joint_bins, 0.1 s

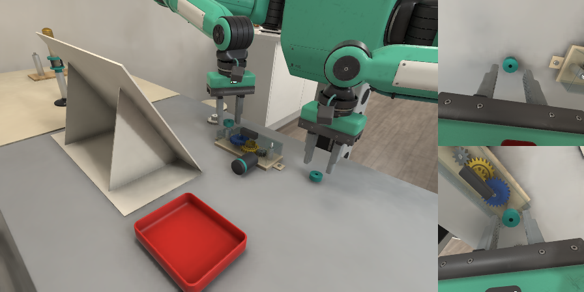R joints 101 22 -106 106 -84 75 -160, 516 -27 70, 0 0 -100, 89 -46 0, 37. L joints 81 53 -87 121 -97 89 72, 484 220 47, 0 -1 -100, 7 -100 1, 40. Torso joints 563. Base. Camera 960 406 354, -59 -62 -51, -74 68 3

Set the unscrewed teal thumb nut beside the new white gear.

128 128 127 127 128 128 163 86 128 128 128 128 128 128 128 93 128 128 128 128
